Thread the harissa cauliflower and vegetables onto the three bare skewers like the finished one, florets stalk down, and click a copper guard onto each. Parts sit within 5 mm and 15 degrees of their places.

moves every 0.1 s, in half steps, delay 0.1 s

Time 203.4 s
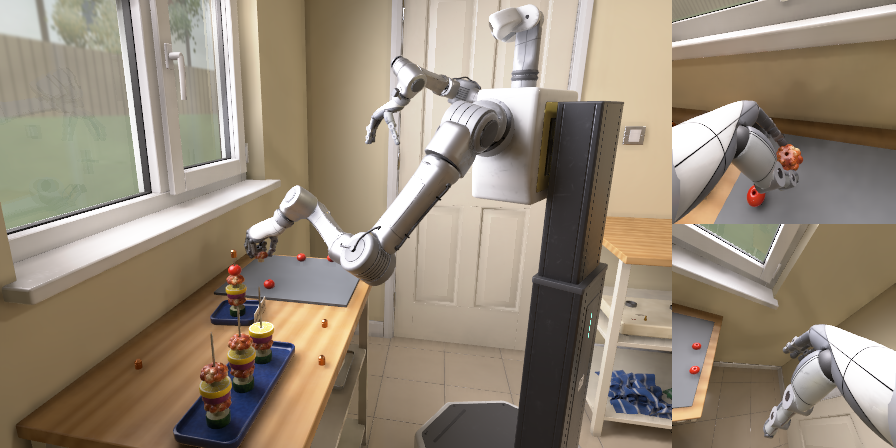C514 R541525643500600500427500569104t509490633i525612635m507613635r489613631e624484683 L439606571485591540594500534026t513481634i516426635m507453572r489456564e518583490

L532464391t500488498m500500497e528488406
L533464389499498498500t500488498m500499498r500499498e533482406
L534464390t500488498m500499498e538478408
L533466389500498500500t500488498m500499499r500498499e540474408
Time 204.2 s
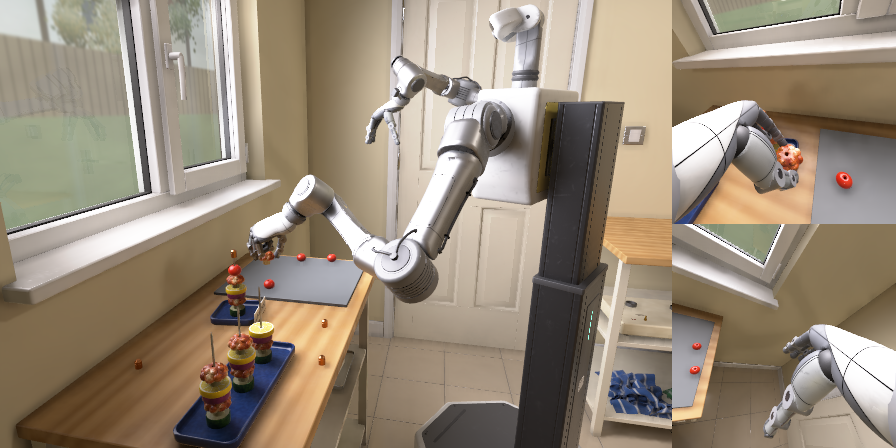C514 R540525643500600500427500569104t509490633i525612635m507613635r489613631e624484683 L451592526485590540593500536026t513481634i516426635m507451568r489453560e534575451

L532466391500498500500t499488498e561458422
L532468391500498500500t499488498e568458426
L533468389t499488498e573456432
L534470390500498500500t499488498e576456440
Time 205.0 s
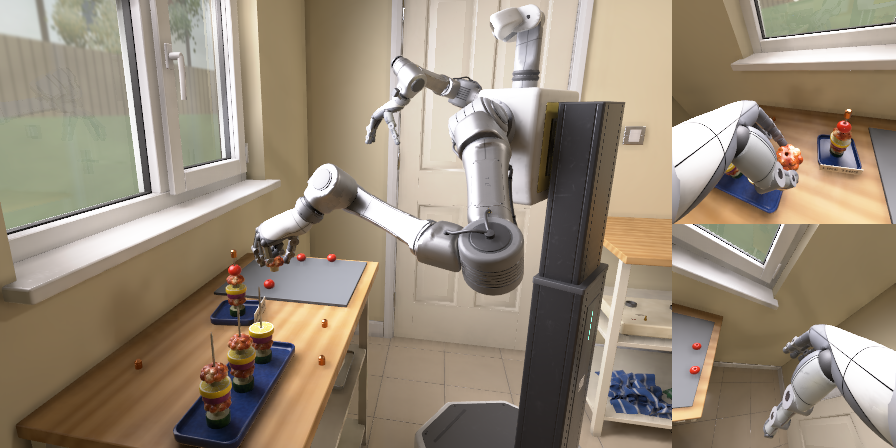C514 R541525643500600500427500569104t509490633i525612635m507613635r489613631e624484683 L463580481484590540592500539026t513481634i516426635m507451568r489453560e564558422

L531484394498496501500t498488498
L527488404t498488498e564460478
L522494431500498500500t498488498e545468484
L515496456500498500500t498488498
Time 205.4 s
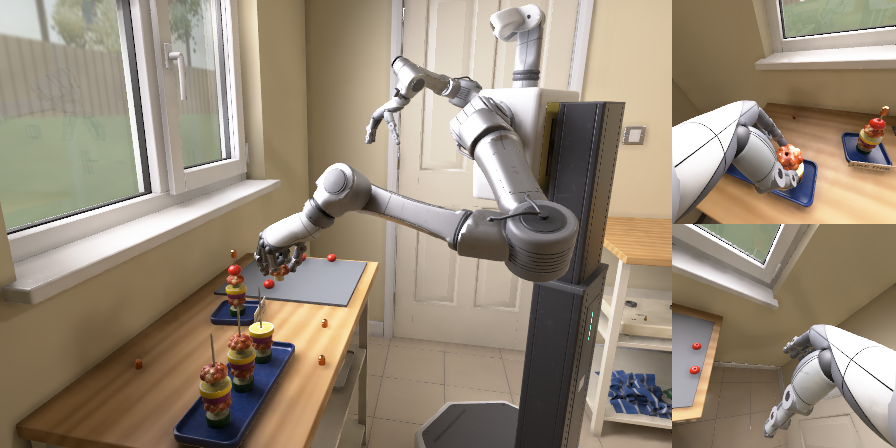C514 R541525643500600500427500569104t509490633i525612635m507613635r489613631e624484683 L468577460483591539592500540026t513481634i516426635m507451568r489453560e580549416

L508500479t498488498
Lt498488498
L503498501t498488498
Lt498488498
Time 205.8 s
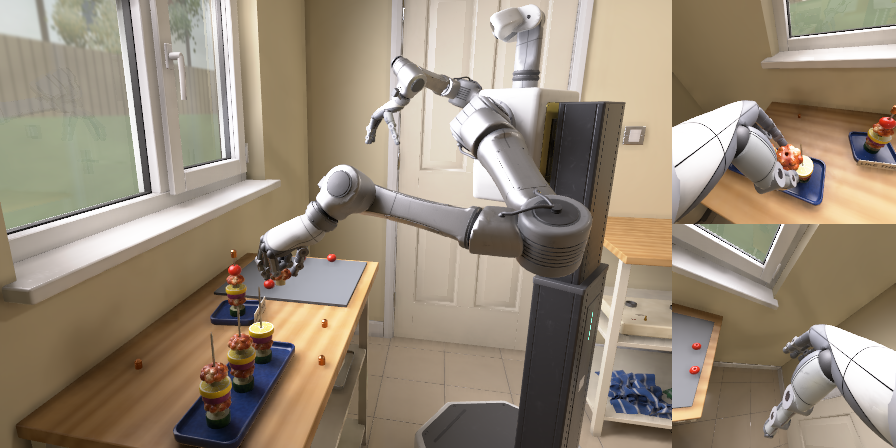C514 R540525643500600500428500569104t509490633i525612635m507613635r489613631e624484683 L469577456483591539591500541026t513481634i516426635m507451568r489453560e584547415

Lt498488498
Lt497488498
Lt497488498
Lt497488498
Lt497488498
L493498503t497488498
L480498509t497488498i502512498
L465500514t497488498
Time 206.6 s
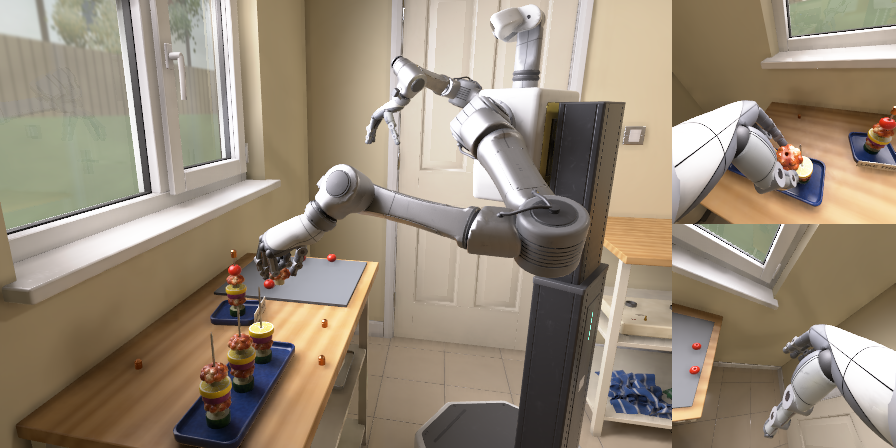C514 R541525643500600500428500569104t509490633i525612635m507613635r489613631e624484683 L468577457482591539591500541026t513481634i516426635m507451568r489453560e583547415

L456500515t497488498
L456500515t497488498i502512497
L465500514t497488498
L480504509t497488498
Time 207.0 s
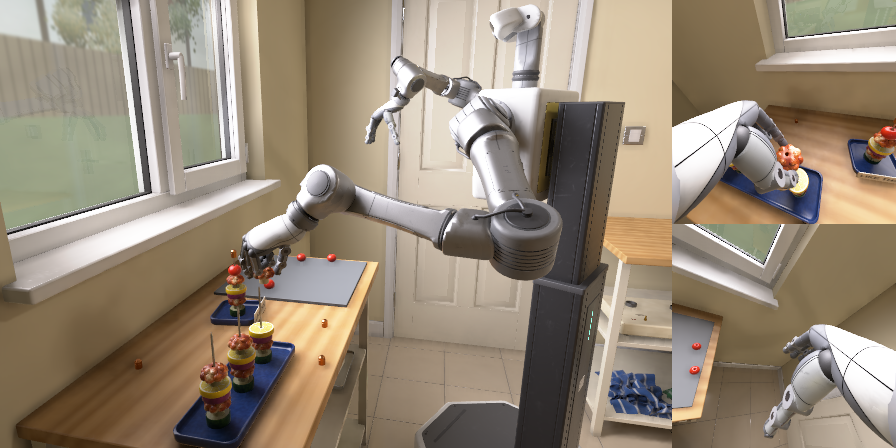C514 R540525643500600500427500569104t509490633i525612635m507613635r489613631e624484683 L459578460483591539591500541026t513481634i516426636m507451568r489453560e574548416

L495508504t497488498
L503512501t497488498
L504520500t497487498
L502536499t497487498
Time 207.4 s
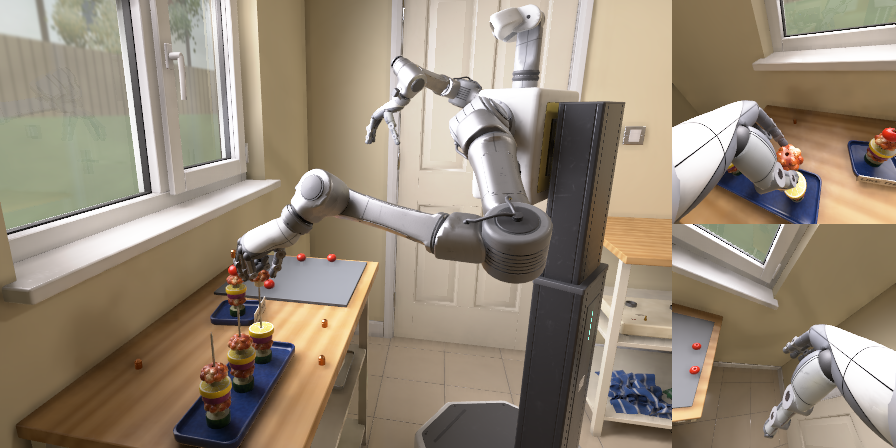C514 R541525643500600500427500569104t509490633i525612635m507613635r489613631e624484683 L457580461483591539591500541027t513482634i517426636m507451568r489453560e571550417

L502554499t497487498
L503574501t497487498
L503584501t497487498e510542526
L504574500t497487498
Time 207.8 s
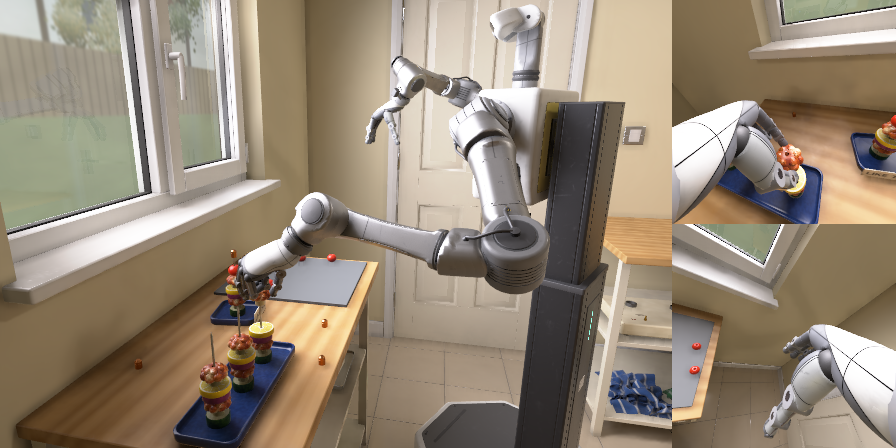C514 R540525643500600500427500569104t509490633i525612635m507613635r489613631e624484683 L457593461483591539591500541027t513482634i517426636m507451568r489453560e573556420

L504552500t497487498
L504530500t497487498
L502516499t497487498
Lt497487498
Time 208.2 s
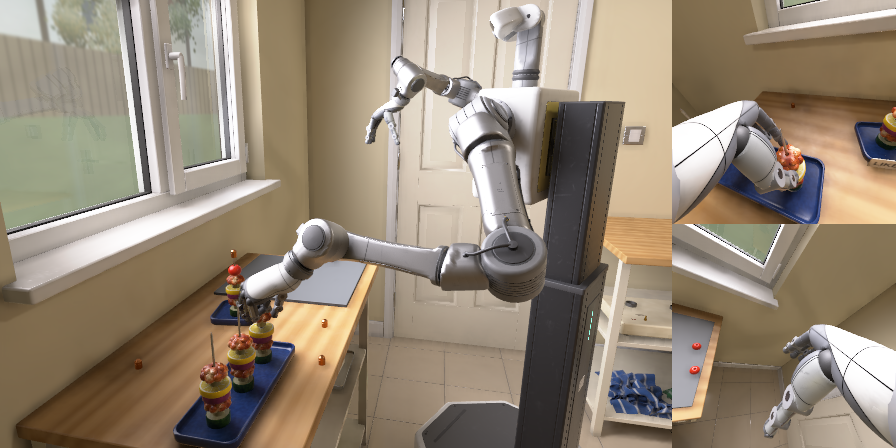C514 R540525643500600500427500569104t509490633i525612635m507613635r489613631e624484683 L457603461483591539591500541027t513481634i517426636m507451568r489453560e575562424

Lt497487498
Lt497487498
Lt497487498
Lt497490498i501509498
L503498501t499497500i500503500
L503500501t500501500i500499500
L503498501
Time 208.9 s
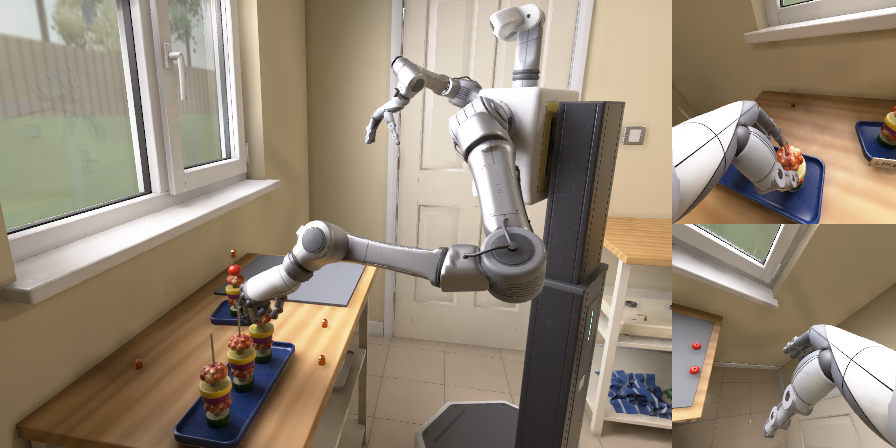C514 R541525643500600500427500569104t509490633i525612635m507613635r489613631e624484683 L457604461483591539591500541027t513482634i517426636m507451568r489453560e575563424

L504492498i500499500
L504480498t500501500
L503466501t499503500i500498500
L503440501t499506500i500492500m500501504r500501503
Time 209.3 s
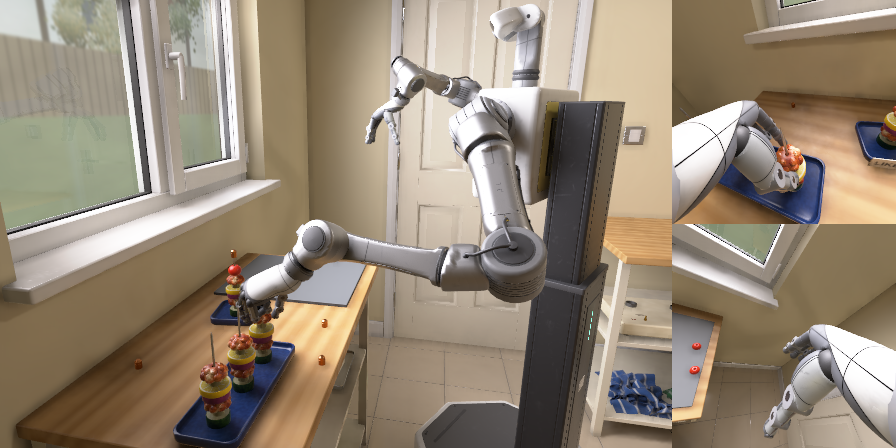C514 R540525643500600500427500569104t509490633i525612635m507613635r489613631e624484683 L457603461483591539591500541030t513484634i516424636m507451568r489453560e575562424

L503418503t499507500i500487500m500502507r500501506
L506412519500506500500t499504500i500490500m500502508r500501506
L511422543500514500500t500501500m500501507r500501506
L516456574500522500500t500498500m500500505r500502505e472470486
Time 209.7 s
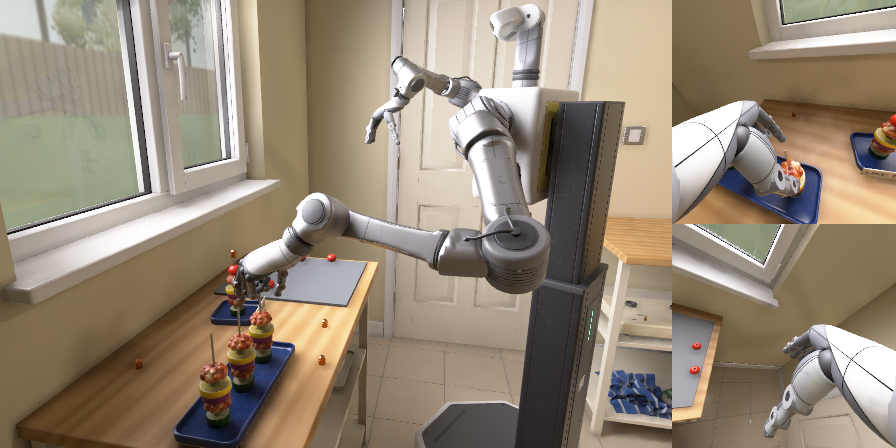C514 R541525643500600500427500569104t509490633i525612635m507613635r489613631e624484683 L458589462483591539592500540041t512490634i516412636m507453574r489455566e573555420

L520488598500526500500t501497500m500499504
L523512610500530500500r500501502
L521518611500530500500r500500501
L523522610502532499500
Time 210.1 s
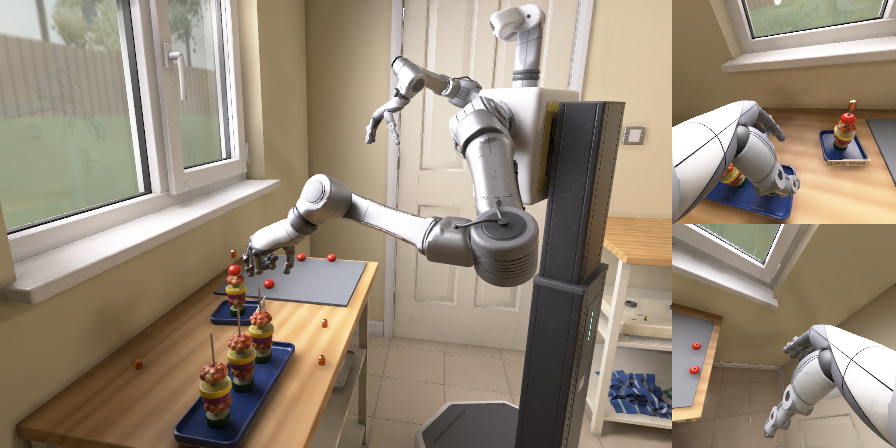C514 R541525643500600500428500569104t509490633i525612635m507613635r489613631e624484683 L461585480490591540597501524039t512488634i516411636m507453580r489457570e567553419

L523522610502532499500
L524522612502532499500
L522522613500532500500
L522522613500532500500
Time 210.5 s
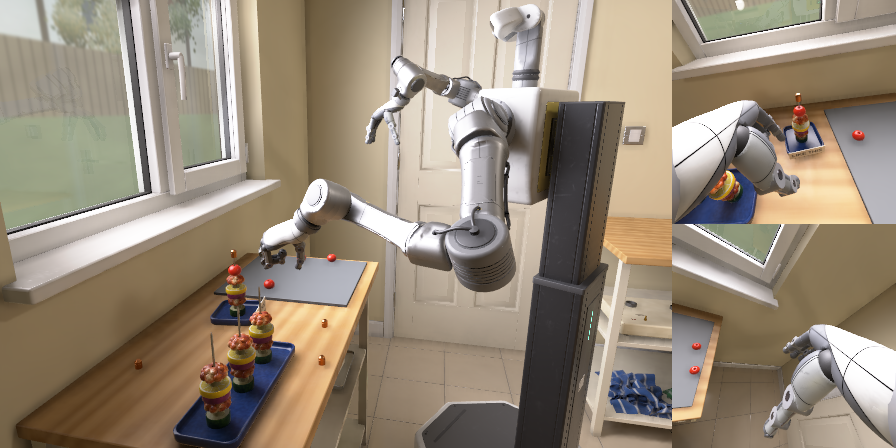C514 R541525643500600500427500569104t509490633i525612635m507613635r489613631e624484683 L466589503499591542600500502039t512487634i516411636m507453580r489456571e559557423

L521522611502530499500
L522522613503530501500
L524522612503532501500e436520544
L524522612502532499500
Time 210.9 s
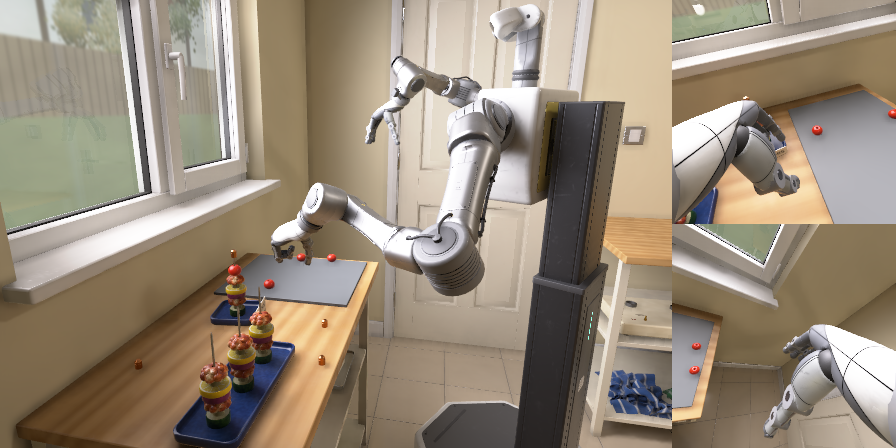C514 R540525643500600500428500569104t509490633i525612635m507613635r489613631e624484683 L471594526508591541598500481039t512487634i516411636m507453580r489456571e547562431

L521522611500532500500
L522522613500532500500
L522522613502532499500
L522522613502530499500
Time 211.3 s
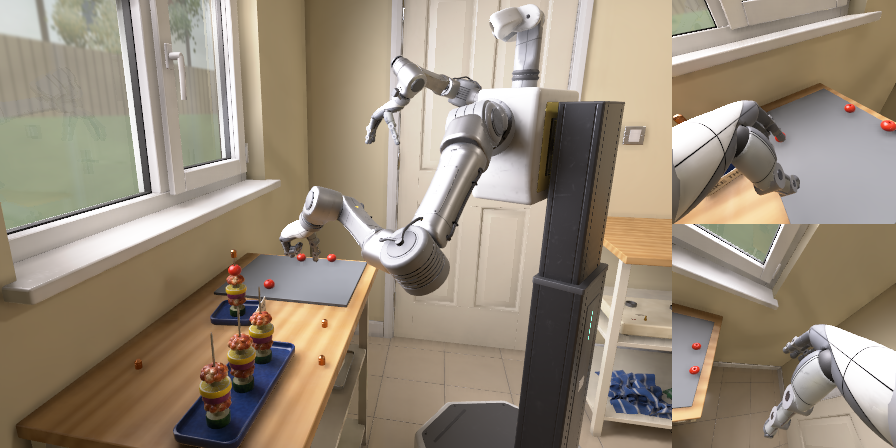C514 R540525643500600500428500569104t509490633i525612635m507613635r489613631e624484683 L476599548517591538591500459039t512487634i516411636m507453580r489456571e534566442

L522522613502530499500
L523522615500530500500
L523520615501532502500
L524520616503532501500
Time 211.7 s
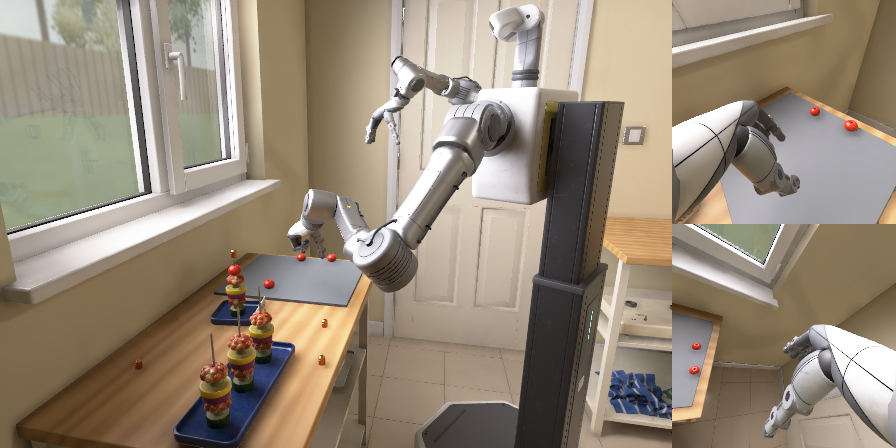C514 R541525643500600500428500569104t509490633i525612635m507613635r489613631e624484683 L480604571525591533581499441039t512487634i516411636m507453580r489456571e523571457

L523522615502532499500
L523522615502530499500
L522522613501530502500
L522520608501528502500
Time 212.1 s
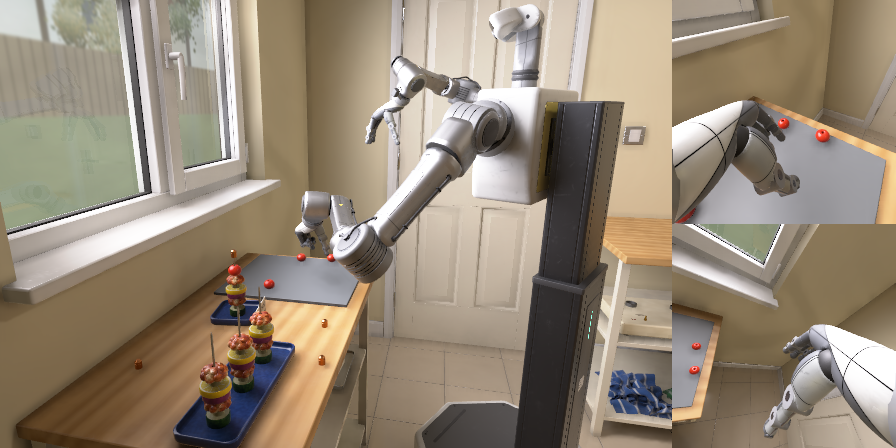C514 R540525643500600500428500569104t509490633i525612635m507613635r489613631e624484683 L485609594532591527566499425039t512487634i516411636m507453580r489456571e513574476

L519516597501526502500
L516512570502518499500
L511506543502512499500
L505502520
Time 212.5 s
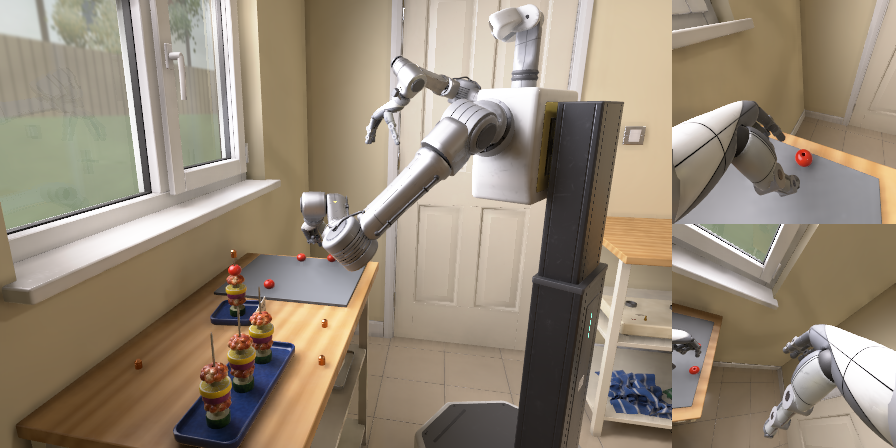C514 R541525643500600500428500569104t509490633i525612635m507613635r489613631e624484683 L489613612537591521551499414039t512487634i516411636m507453580r489456571e508574494

L503498507
hold
hold
hold
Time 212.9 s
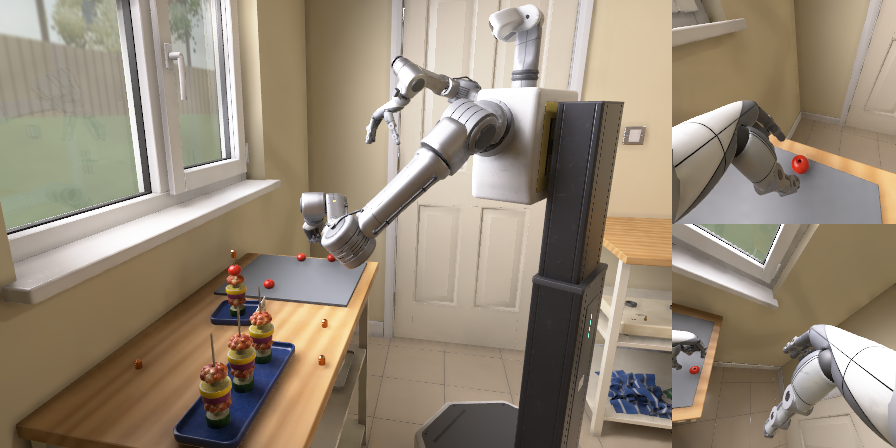C514 R541525643500600500427500569104t509490633i525612635m507613635r489613631e624484683 L490614615537591521549500413039t512487634i516411636m507453580r489456571e507574497

L508514503t500498500i500502499
L515532509t501497500i500504499
L520542511i500505500
L519542509i500505500
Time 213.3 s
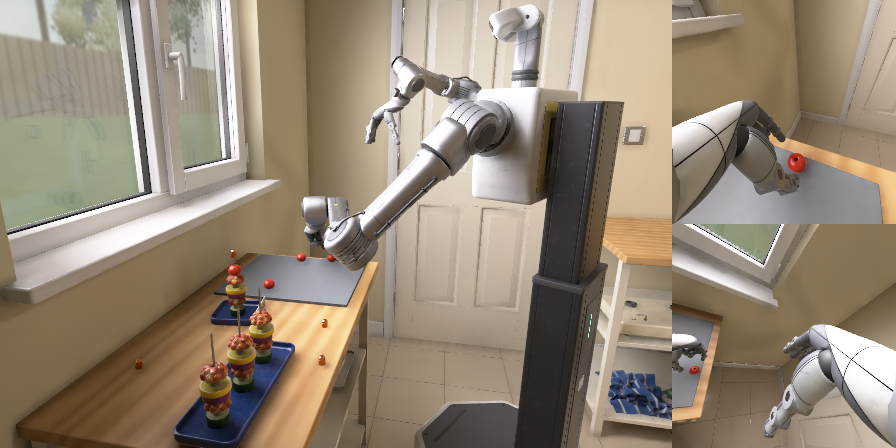C514 R541525643500600500428500569104t509490633i525612635m507613635r489613631e624484683 L491618616537590521549500413036t513485634i516414635m507453580r489456571e509575498

L517534508t501498500i500505500
L513526505i500505500
Lt501497500i500504500
L504502500t501497500i500504500
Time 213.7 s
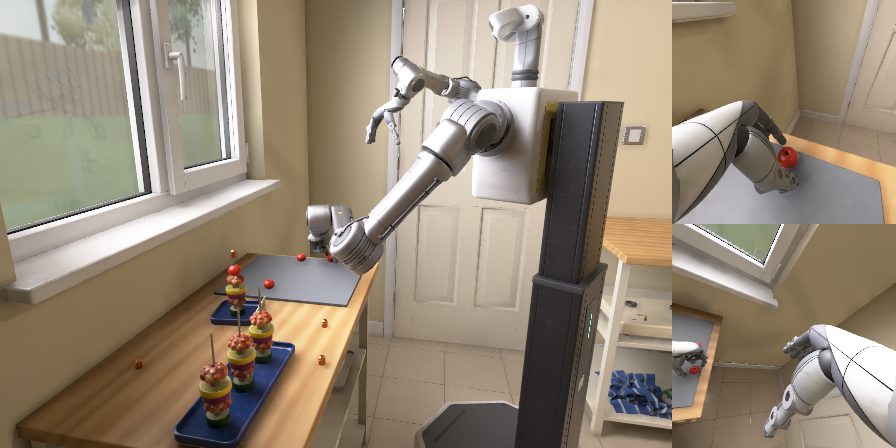C514 R541525643500600500427500569104t509490633i525612635m507613635r489613631e624484683 L494625618537590521549500413031t513483634i517420635m507453580r489456571e512579500

Lt501496500i500505500
Lt501496500
L502498499t501496500i500504500
Lt501496500i500505500
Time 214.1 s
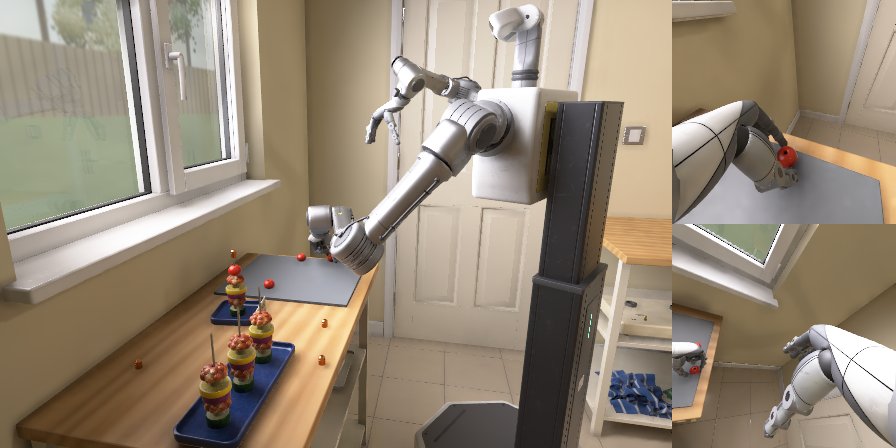C514 R541525643500600500427500569104t509490633i525612635m507613635r489613631e624484683 L494625618537590521549500413024t514479634i517425635m507453580r489456571e512579500

Lt501496500
Lt501496500i500505500
Lt501496500i500505500
Lt500499500i500502499
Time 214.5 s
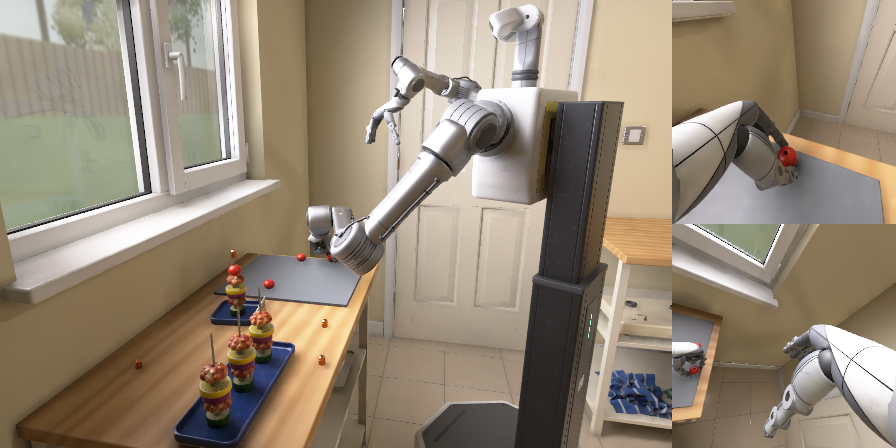C514 R541525643500600500427500569104t509490633i525612635m507613635r489613631e624484683 L494625618537590521549500413018t514475634i517429636m507453580r489456571e512579500

Lt500495499i500506498m500500499r500500499
Lt500490498i501509497m500500496r500500497
Lt500489498i501510498
Lt501488498i502510498m500500497r500500497
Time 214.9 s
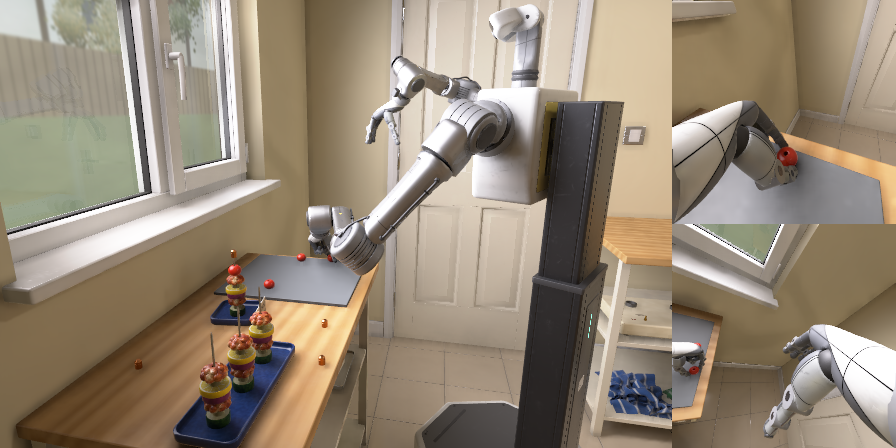C514 R541525643500600500427500569104t509490633i525612635m507613635r489613631e624484683 L494625618537591521549500413016t514475634i517431635m507452578r489456569e512579500

L502496499t501488498m500500497r500500497
L502484499t501488498i502511497m500500497r500500497
L503468497t501488498i501511497m500500497r500500497
L501446482500496500500t501489498m500500497r500499497
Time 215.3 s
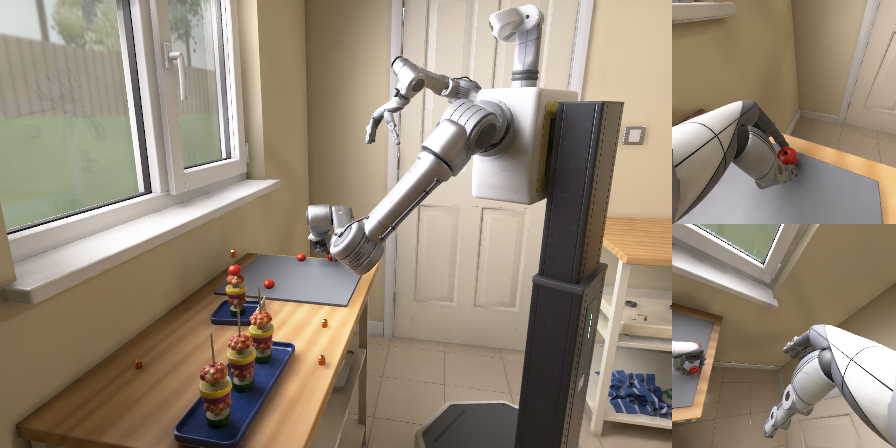C514 R541525643500600500427500569104t509490633i525612635m507613635r489613631e624484683 L494623618537590521549500413015t515473634i517432635m507452574r489456565e512579500

L500434461500488500500t501489497m500500497r500499497
L498438426500480500500t500488497m500500497r500499497
L499454400500476500500t500488497m500500497r500499498
L498470383500472500500t500488498m500500497r500499498
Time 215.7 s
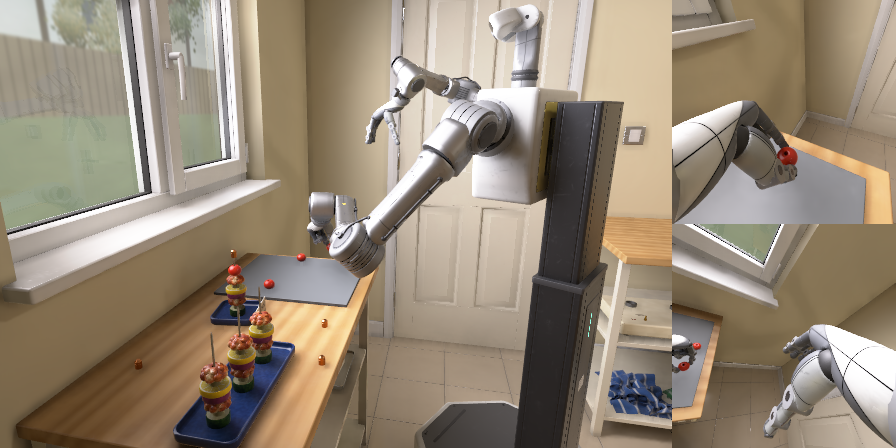C514 R541525643500600500427500569104t509490633i525612635m507613635r489613631e624484683 L493612608534591525558500418015t515473634i517432635m507452570r489455562e512577491

L499478380500470500500t500489498m500499498r500499499
L497482381499470498500t500489497r500499499
L497484381497470499500t500488497
L497484381498470501500t500488497
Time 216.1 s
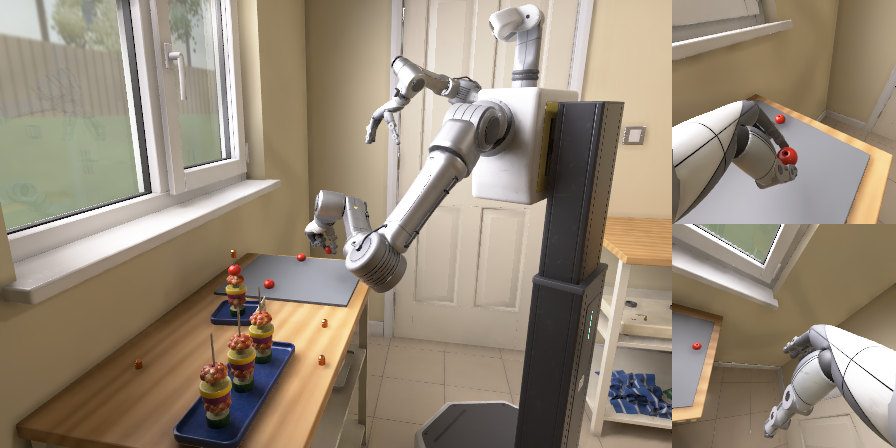C514 R541525643500600500427500569104t509490633i525612635m507613635r489613631e624484683 L492607584529590532573500432015t515473634i517432635m507451568r489454560e521577469

L499482380500470500500t500488497
L498482378500468500500t500488497
L496482379497468499500t500488498
L494482380497468499500t500489498
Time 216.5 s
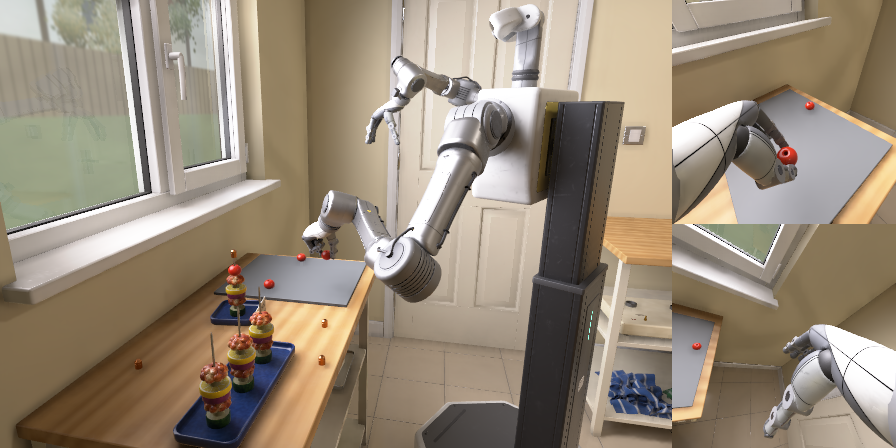C514 R541525643500600500427500569104t509490633i525612635m507613635r489613631e624484683 L490603560521590537586501450015t515473634i517432635m507451568r489454560e534574449

L493482382500468500500t500489498
L492482381500468500500t500488497
L491482381498470501500t500488497
L489482382498470501500t500488497
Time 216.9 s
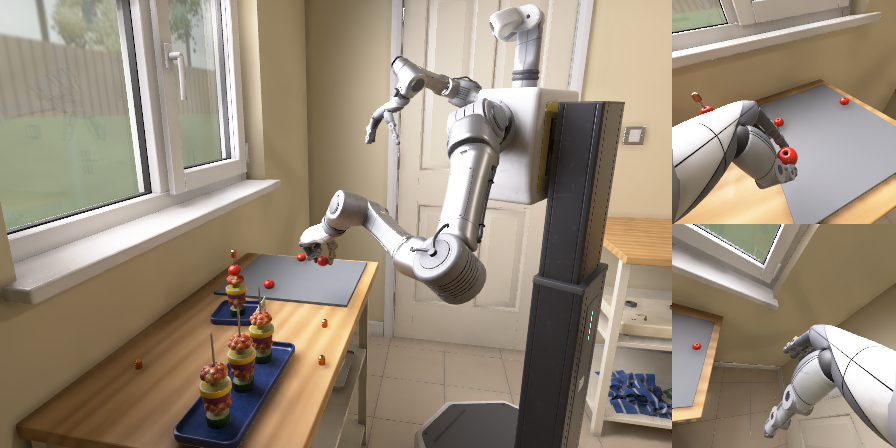C514 R541525643500600500427500569104t509490633i525612635m507613635r489613631e624484683 L488599536513590541595500470015t515473634i517432635m507451568r489454560e550568434

L486482381498468501500t500489497
L486482381500466500500t500489497
L484482382498468501500t500489497
L483482383498468501500t500488498
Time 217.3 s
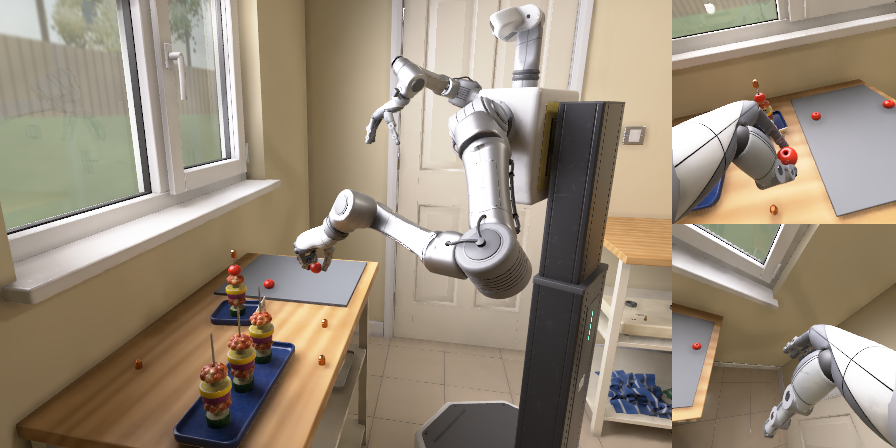C514 R541525643500600500427500569104t509490633i525612635m507613635r489613631e624484683 L484596513504590543600500491015t515473634i517432635m507451568r489454560e566560424

L480482382498468501500t500488498
L480482382500468500500t500488498
L478482383500468500500t500488497
L476482384498468501500t500488497e533472485
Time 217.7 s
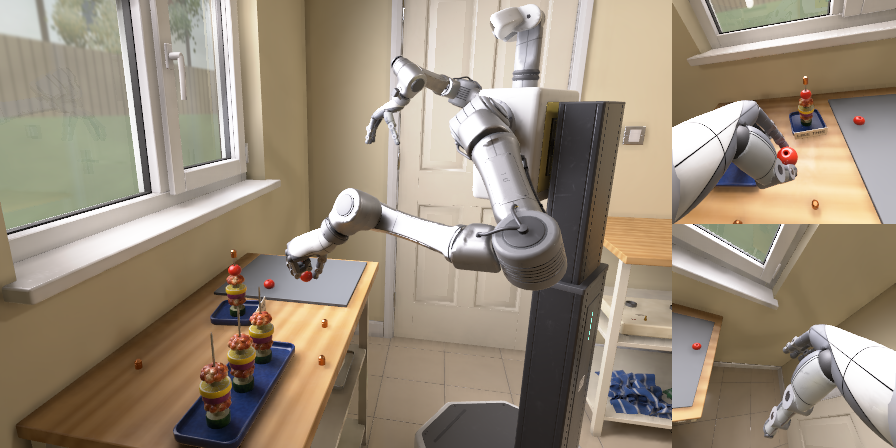C514 R541525643500600500427500569104t509490633i525612635m507613635r489613631e624484683 L479592489495590543599500513015t515473634i517432635m507451568r489454560e578554419

L474480384498468501500t500488497
L474480384498468501500t500489497
L473480385498468501500t499489497
L471482386498468501500t499489497
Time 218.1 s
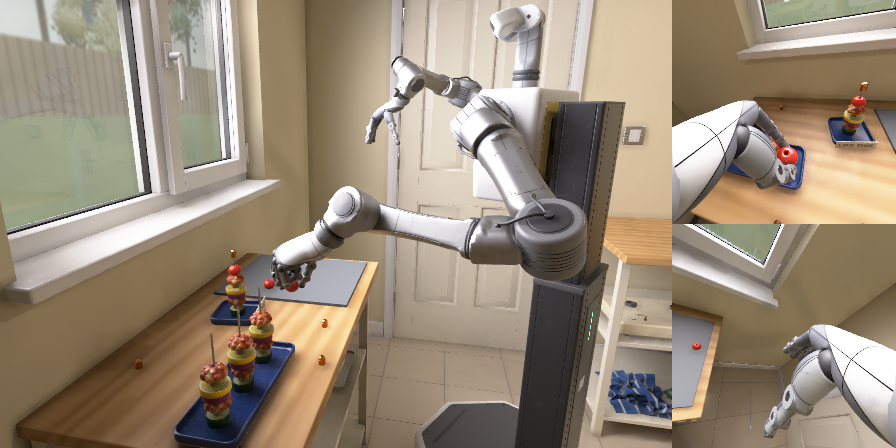C514 R540525643500600500427500569104t509490633i525612635m507613635r489613631e624484683 L473588466485590540594500534015t515473634i517432635m507451568r489454560e585549416

L471482386500468500500t499488497
L472480388500468500500t499488498
L470478389498468501500t499488498e487488495
L470480389498468501500t499488497e482490495
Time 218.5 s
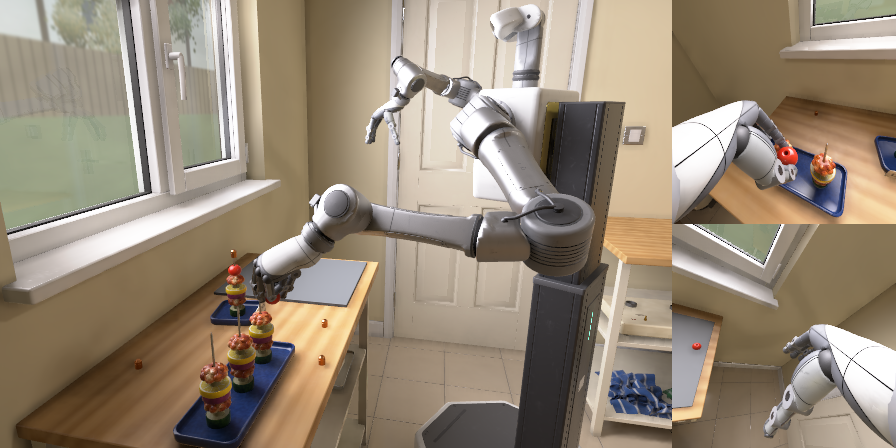C514 R540525643500600500427500569104t509490633i525612635m507613635r489613631e624484683 L466585443477590537584499554015t515473634i517432635m507451568r489454560e586546415

L470480389498468501500t499488497e479494496
L473482396498470501500t499488497e477496497
L475482406498472501500t499488497
L481486429498478501500t499488497
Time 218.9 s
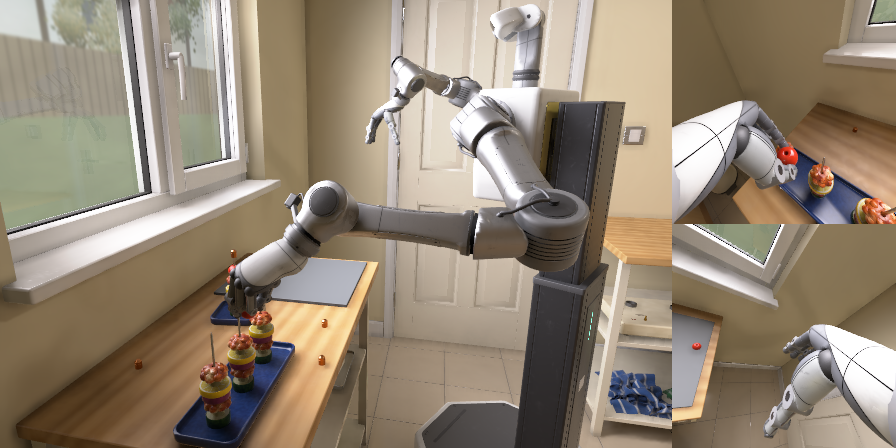C514 R540525643500600500427500569104t509490633i525612635m507613635r489613631e624484683 L459581421470590531571499570015t515473634i517432635m507451568r489454560e582544414

L489490457498486501500t499489497
L497494479t499489497
Lt499488497
Lt499488497
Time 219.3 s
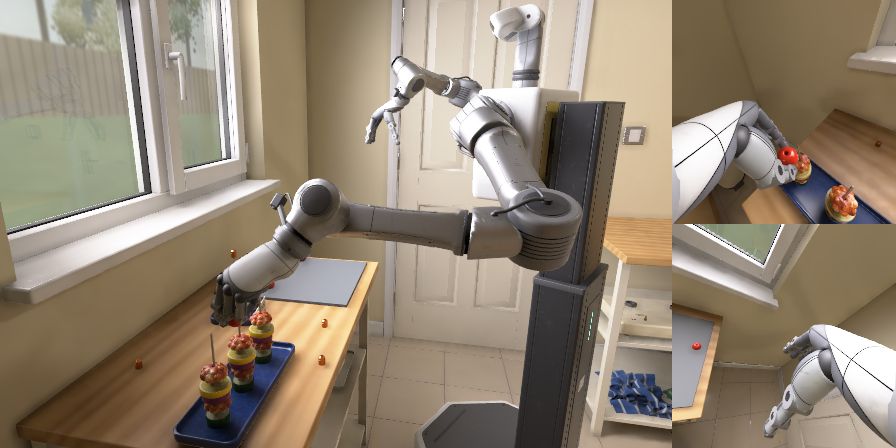C514 R540525643500600500427500569104t509490633i525612635m507613635r489613631e624484683 L456580413468590528565500576015t515473634i517432635m507451568r489454560e579543413

Lt499488497
Lt499488497
Lt499488498
Lt499488498
Lt499488497
L500498500t499488497
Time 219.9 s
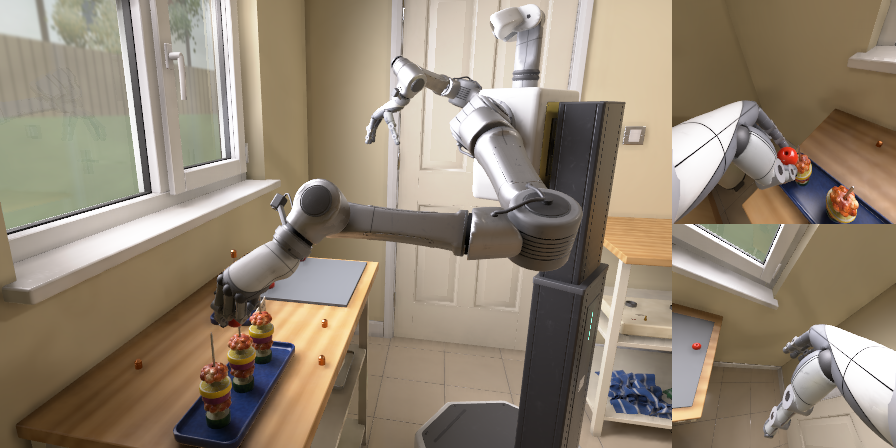C514 R540525643500600500427500569104t509490633i525612635m507613635r489613631e624484683 L456580413468591528565500576015t515473634i517432635m507451568r489454560e579544414

L494498501t499488497
L484498498t499488497
L472498497t499488497
L466500498t499488497
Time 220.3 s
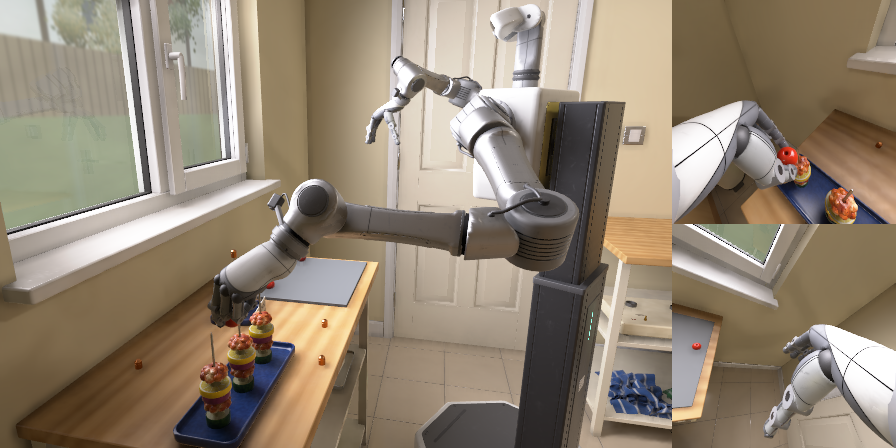C514 R541525643500600500427500569104t509490633i525612635m507613635r489613631e624484683 L454580413468590528565500576015t515473634i517432635m507451568r489454560e577544414

L464500499t499489497
L471502498t498489497
L484504498t498488497
L496508500t498488497
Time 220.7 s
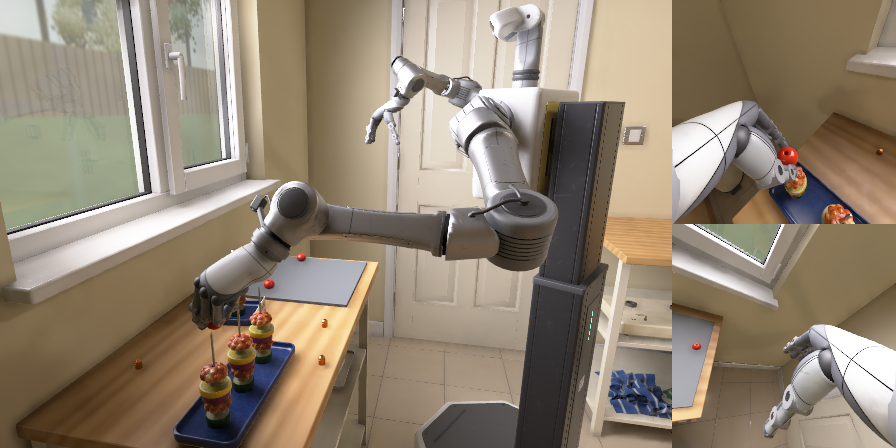C514 R540525643500600500427500569104t509490633i525612635m507613635r489613631e624484683 L447581412468591528565500576015t515473634i517432635m507451568r489454560e570544414

L503512501t498488497
L504518500t498488497
L504536500t498488497e499516507
L502550499t498488497
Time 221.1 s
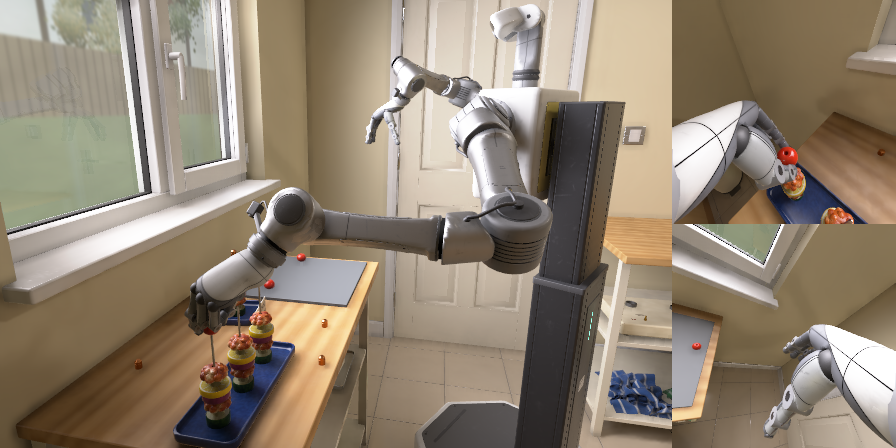C514 R541525643500600500427500569104t509490633i525612635m507613635r489613631e624484683 L446583412468591528565500576015t515473634i517432635m507451568r489454560e569546415

L502552499t498488497
L503546501t498488497
L503532501t498488497
L503520501t498488497
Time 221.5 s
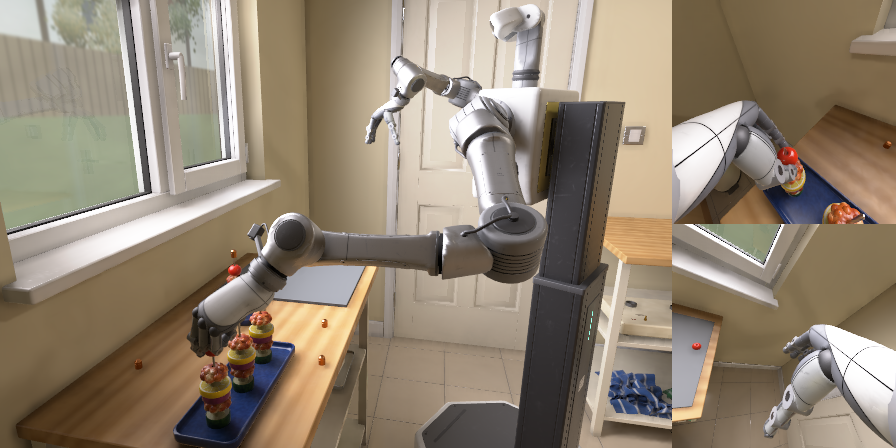C514 R540525643500600500427500569104t509490633i525612635m507613635r489613631e624484683 L446594412468591528565500576015t515473634i517432635m507451568r489454560e569551418

L504512498t498488497
L504508500t498488497
L503502501t498488497
Lt498488497
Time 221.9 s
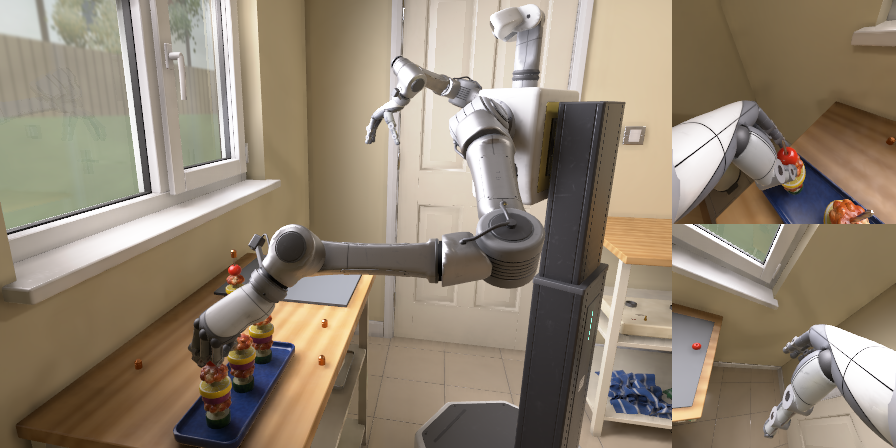C514 R541525643500600500427500569104t509490633i525612635m507613635r489613631e624484683 L446598412468591528565500576015t515473634i517432635m507451568r489454560e569553419

Lt498488497
Lt498488497
Lt498491498i501508498
L502498499t499497499i500503499
L502500499t500501500i500499500
L503498501
L504492500i500499500
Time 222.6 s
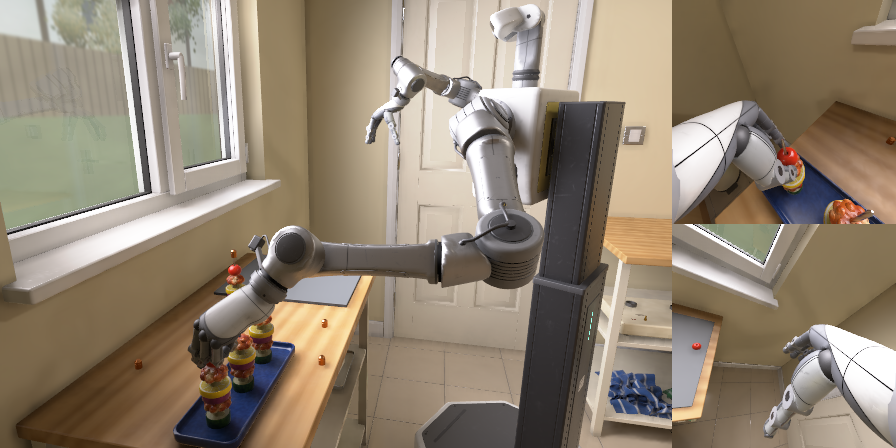C514 R541525643500600500427500569104t509490633i525612635m507613635r489613631e624484683 L446598412468591528565500576017t514475634i516431635m507451568r489454560e569553419

L504480500t500501500
L503466501t500503500i500498500
L503438503t499507500i500491500m500501503r500501503
L505416511t499509500i500487500m500502505r500501506e496452477
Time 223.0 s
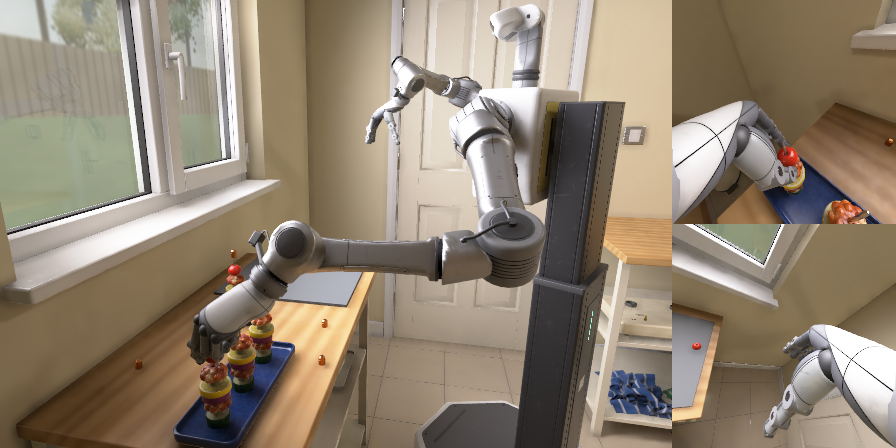C514 R540525643500600500427500569104t509490633i525612635m507613635r489613631e624484683 L446595412468590528565500576020t514476634i516430635m507451568r489454560e569552418

L506414543500506500500t499508500i500488500m500500506r500501506
L508426577500512500500t500504500m500500507r500501506
L510448601500518500500t500500501m499500506r500501505
L511468611500520500500t500498500m499501505r500502504
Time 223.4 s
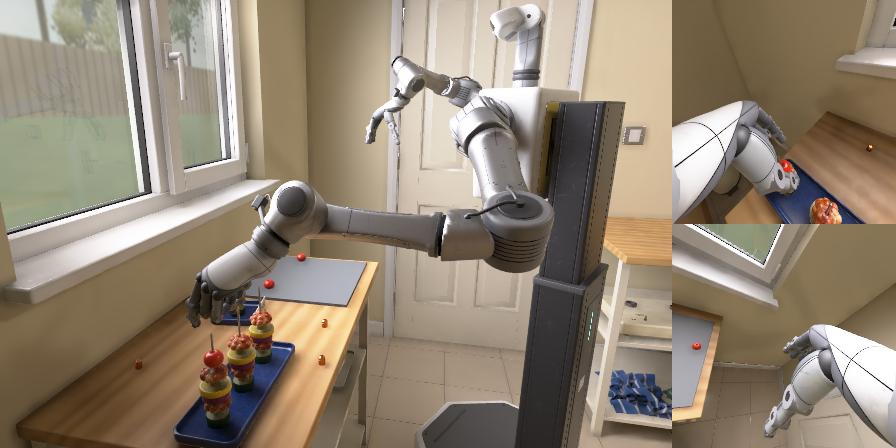C514 R541525643500600500428500569104t509490633i525612635m507613635r489613631e624484683 L447579420468590529568500573035t513485634i516416636m507452575r489455567e569544415

L512486615502520499500e486500502
L513498617502520499500m500500502e480504505
L514508619502518499500r500500501e475512509
L512512620500516500500
